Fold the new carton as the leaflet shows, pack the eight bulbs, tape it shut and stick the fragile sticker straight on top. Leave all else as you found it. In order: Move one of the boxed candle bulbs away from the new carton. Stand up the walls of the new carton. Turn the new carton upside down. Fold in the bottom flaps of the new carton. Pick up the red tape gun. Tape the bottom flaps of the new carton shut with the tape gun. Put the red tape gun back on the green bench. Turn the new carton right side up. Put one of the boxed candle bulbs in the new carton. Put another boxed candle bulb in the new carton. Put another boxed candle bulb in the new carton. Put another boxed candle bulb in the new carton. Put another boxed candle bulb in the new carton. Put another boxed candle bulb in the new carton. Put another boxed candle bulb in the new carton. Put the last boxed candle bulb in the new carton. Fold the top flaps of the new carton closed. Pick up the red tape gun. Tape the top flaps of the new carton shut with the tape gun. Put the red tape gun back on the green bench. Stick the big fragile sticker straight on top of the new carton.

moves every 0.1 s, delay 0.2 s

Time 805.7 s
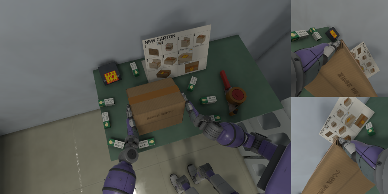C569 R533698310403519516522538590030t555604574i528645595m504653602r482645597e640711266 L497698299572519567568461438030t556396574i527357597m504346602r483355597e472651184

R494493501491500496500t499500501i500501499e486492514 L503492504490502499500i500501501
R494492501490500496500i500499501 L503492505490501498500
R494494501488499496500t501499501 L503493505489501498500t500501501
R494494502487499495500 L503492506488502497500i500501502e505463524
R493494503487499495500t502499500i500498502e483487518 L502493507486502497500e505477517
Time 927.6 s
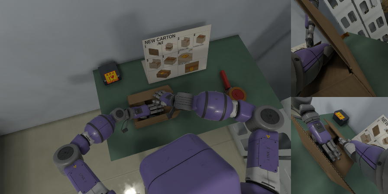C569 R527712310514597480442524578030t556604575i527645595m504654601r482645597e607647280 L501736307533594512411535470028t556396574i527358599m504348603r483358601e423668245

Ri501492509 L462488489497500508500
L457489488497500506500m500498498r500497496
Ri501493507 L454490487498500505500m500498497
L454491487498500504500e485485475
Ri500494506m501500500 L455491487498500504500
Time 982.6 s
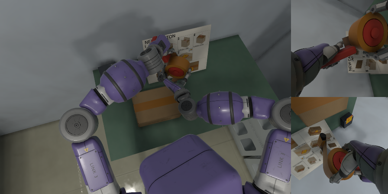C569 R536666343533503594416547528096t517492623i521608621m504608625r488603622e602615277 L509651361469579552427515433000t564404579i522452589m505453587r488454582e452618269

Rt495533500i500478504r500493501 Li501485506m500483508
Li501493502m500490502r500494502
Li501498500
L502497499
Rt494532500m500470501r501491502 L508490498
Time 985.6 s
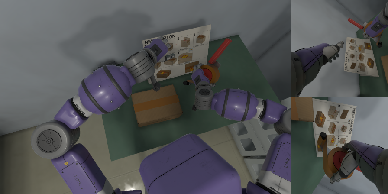C569 R580686343571560536453503588096t516492623i522609621m505610625r488605621e621631272 L503640340482590540432518429000t564404580i523419605m505416611r487422606e437614259

R539516498502526516500 L479514485497499496500
R540516496503527515500e513510491 L478515485496499496500
R539515496503526514500e512508491 L479515485496500496500
R539515495503526514500e513509490 L479515485496500496500
R541516495504527514500e513510489 L479515485496499496500
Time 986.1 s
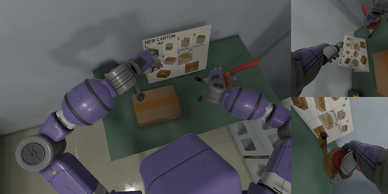C569 R600696341561579506498494600096t517492624i522609621m505610625r488605622e628638268 L493648332489593535434519428000t564404580i523419605m505416611r487422606e426620251

R540516494504527513500e512509489 L479515485496499496500
R540515493505527513500e511508490 L479515485497499496500
R538516492505527511500 L479516485497499496500
R539515492506528509500 L479514485496499496500
R539515491506528509500 L479514485496500495500
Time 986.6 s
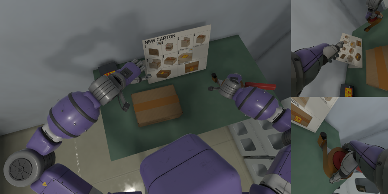C569 R620706337537592488547492588096t516492624i521609621m505610625r488605622e634643262 L482656324495595530436520426000t564404580i523419605m505416611r487422606e417627240

R540515491506528509500 L479515485497500496500
R539514490507528508500 L479515485497499496500
R539514489507529507500e505505493 L479515485496499496500
R538514489507529506500e503504496 L479515485496500496500
R538514489508529505500 L478515485496500496500
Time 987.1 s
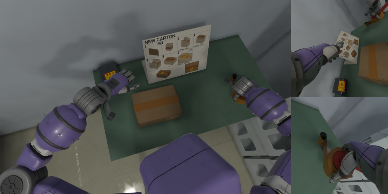C569 R640714332514598485585495552096t516492624i521609621m505610625r488605622e638648258 L472664316503597524439520424000t564404580i523419605m505416611r487422606e410633229

R538515487508529504500 L478517485496499496500
R538512487508528503500 L479515485497499496500
R538513487507529503500 L479515485497499496500
R536513487507528503500 L480514486497499496500
R521507492504517502500 L487509492498500497500
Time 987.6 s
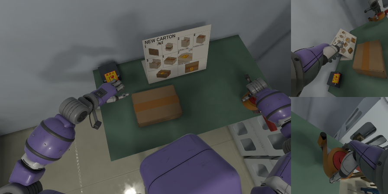C569 R660722327500600496600500501096t516492624i521609621m504610625r488605622e639652256 L461672308510598518441521422000t564404580i523419605m505416611r487422606e406638216

R508501497
hold
hold
R500499500
R500499500500500500500 L500499499
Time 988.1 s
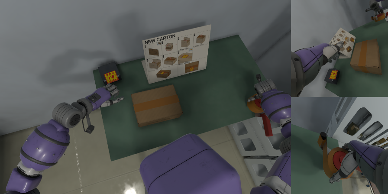C569 R665724325498600499599502486096t516492624i521609621m504610625r488605622e639653256 L458674306512598517441521422000t564404580i523419605m505416611r487422606e406639213

B500498502
B501495505
B502491508
B503486512
B504482515
B505479519
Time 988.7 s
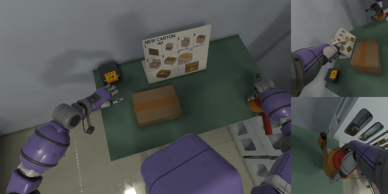C569 R665724328498600500599502487096t516492624i521609621m504610625r488605622e641653259 L458674305512598517443521421000t564404580i523419605m505416611r487422606e408639211

B506476522
B507473524
B508470527
B508467529
B508465532
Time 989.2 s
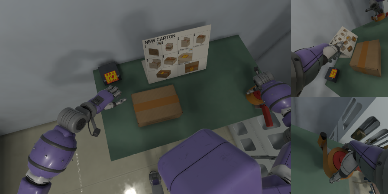C569 R666724341498600499600502495096t516492624i521609621m504610625r488605622e647653272 L462674303511598518449521417000t564404580i523419605m505416611r487422606e420639205

B509463533
L500500500 B509462534
B510460535
B510460536
B510460536
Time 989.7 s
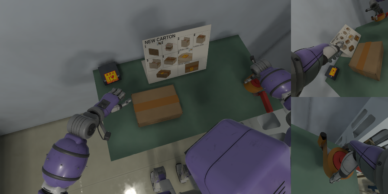C569 R666724362498600499600502507096t516492624i521609621m504610625r488605622e656653291 L468674300509598519459521411000t564404580i523419605m505416611r487422606e438639198

B510461535
Rt495532500i500473505m500469501 B510460535
B510461535
B510462534
B509464533
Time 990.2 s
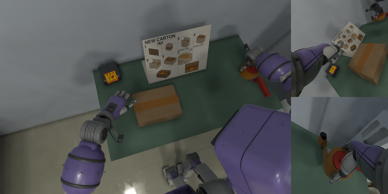C569 R663724384498600499598502519096t516492624i521609621m504610625r488605622e662653313 L474674298506598520471521407000t564404580i523419605m505416611r487422606e457639193

B508466530
B507468528
B507471525
B506475523
B506478521
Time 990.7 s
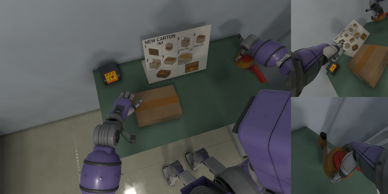C569 R659725404498600499595502530096t516492624i521609621m505610625r488605622e665653332 L480674297504598520481521404000t564404580i523419605m505416611r487422606e474639191

B505481517
B503485513
B502489510
B501493507
B501496503
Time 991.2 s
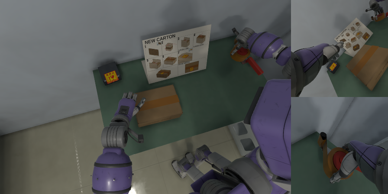C569 R655725415498600498593502536096t516492624i521609621m505610625r488605622e665653342 L484674297502598520487521403000t564404580i523419605m505416611r487422606e483639190

hold
hold
hold
R501515500
R502530501
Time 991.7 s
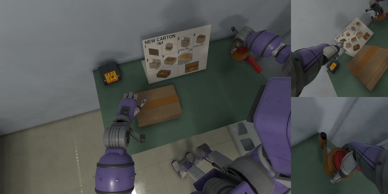C569 R654725416498600498593502537096t516492624i521609621m505610625r488605622e666653343 L484674297502598521488521403000t564404580i523419605m505416611r487422606e484639190

R502533501
R502524501
R501516500
R500509500t496524502i500480505m500480502r502493502
R500503500t498508501i500494502m500492501r501498501
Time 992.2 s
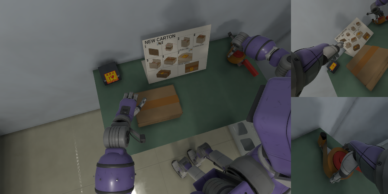C569 R655738416498600498593502537096t516492624i521609621m505610625r488605622e660660343 L484674297502598521488521403000t564404580i523419605m505416611r487422606e484639190

Rt500499500i500501500m500501500r500501500
Ri500501499m500501499r500501500
Rt500499500i500501499m500501499r500501499
Rt500499500i500501498m500502498r500502499
Rt500495499i500506496m500504497r500506497
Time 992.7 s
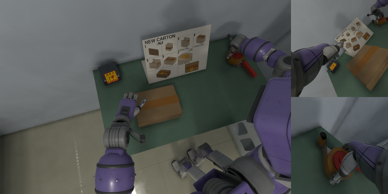C569 R655739416498600498593502537096t516489623i522612619m505612624r488607621e660661343 L484674297502598521488521403000t564404580i523419605m505416611r487422606e484639190

Rt499487494i499516489m499509492r500510494
Rt500484491i499515489m499510491r500510493
Rt498488493i500510493m499506495r500509494
Rt497495496i500503498m500502499r500506496
Rt499499498i500499501
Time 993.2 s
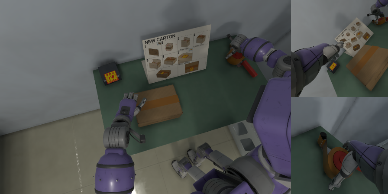C569 R655739416498600498593502537096t516473615i521628608m504623615r488619614e660661343 L484674297502598521488521403000t564404580i523419605m505416611r487422606e484639190

Ri500497503
Ri500496503
Ri500496504
Ri500496504
Ri500496503
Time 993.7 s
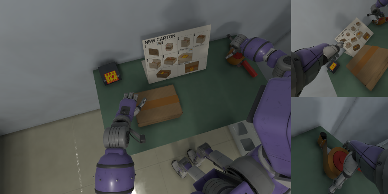C569 R655739416498600498593502537096t515472613i521625611m504622615r488622612e660661343 L484674297502598521488521403000t564404580i523419605m505416611r487422606e484639190

hold
Ri500499501
R500494500
R500488500
R500484500
R501486500
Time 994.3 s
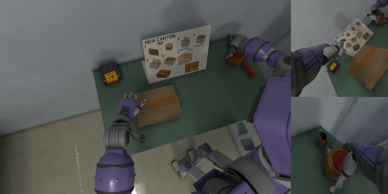C569 R655738416498600498593502537096t514472614i521622614m504622615r488622612e661660343 L484674297502598521488521403000t564404580i523419605m505416611r487422606e484639190

R500491500
hold
hold
hold
R500479500
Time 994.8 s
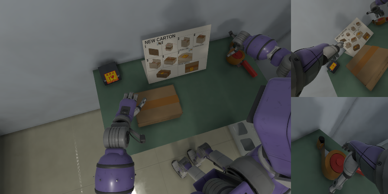C569 R655733416498600498593502537096t514472614i521621614m504622615r488622612e663658343 L484674297502598521488521403000t564404580i523419605m505416611r487422606e484639190

R499457500500499500500e514477499
R498442499501495500500
R497443496501489500500
R494439495502481500500
R491437493502475501500
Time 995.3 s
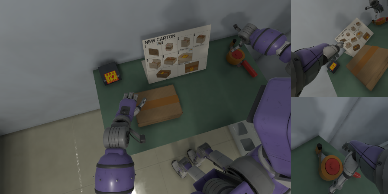C569 R654713416499600500590501544096t514472614i521621614m504622615r488622612e671648341 L484674297502598521488521403000t564404580i523419605m505416611r487422606e484639190

R490437492503471501500
R490437492503470500500
R490436492504470500500
R490435492503471501500
R490435492503471501500e515486488
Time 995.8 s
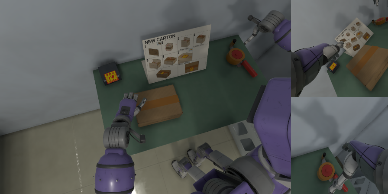C569 R649680412497600504558498581096t514472614i521621614m504622615r488622612e686640333 L484674297502598521488521403000t564404580i523419605m505416611r487422606e484639190

R489438491503470500500
R486443488504470500500
R481451485503470500500
R473460479503470500500
R465472473503469501500
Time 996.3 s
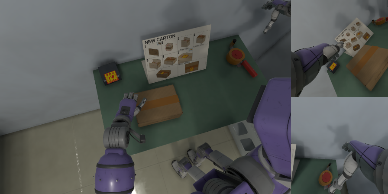C569 R642649406493599508509492599096t514472614i521621614m504622615r488622612e691634328 L484674297502598521488521403000t564404580i523419605m505416611r487422606e484639190

R457485467504470501500
R452495463504470501500
R450503461503470500500
R452509463503470500500
R455521466503469501500
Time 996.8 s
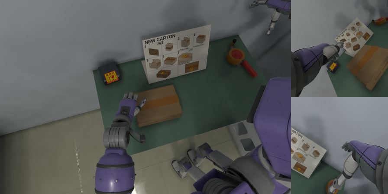C569 R621641389488599510457485589096t514472614i521621614m504622615r488622612e692634327 L484674297502598521488521403000t564404580i523419605m505416611r487422606e484639190

R461531471503469501500
R468544476502469501500
R474553480502470501500
R477560482503471501500e503508499
R479558485503473501500e499506502
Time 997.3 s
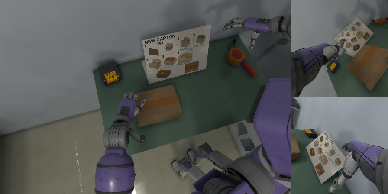C569 R602658375483598508417481552096t514472614i521621614m504622615r488622612e694638326 L484674297502598521488521403000t564404580i523419605m505416611r487422606e484639190

R487537491502483501500
R495517496500493500500
hold
hold
hold
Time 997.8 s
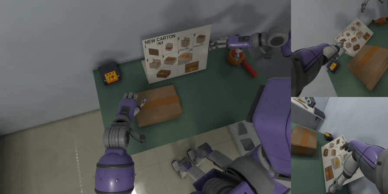C569 R596674370480598506406479528096t514472614i521621614m504622615r488622612e693640327 L484674297502598521488521403000t564404580i523419605m505416611r487422606e484639190

hold
Rt501500500i500499500m500498500
Rt501503503i498496504m500485503r499491503
Rt503508506i496490507m500445495r499457504
Rt500512508i495486508m501431474r501426480
Rt501512507i496488506m502444460r503433456
Rt501508504r503465455
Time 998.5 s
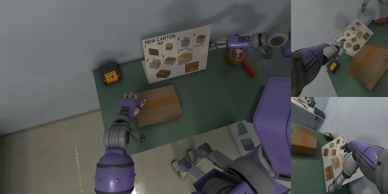C569 R596674370480598506407479529096t516477618i518615619m504585616r487594617e693640327 L484674297502598521488521403000t564404580i523419605m505416611r487422606e484639190

Rt499504501r502491473
Rt499502501m500498493
Rm500499495r500499496
Li500497502
Lt499498499i501483507m500490505r499496502
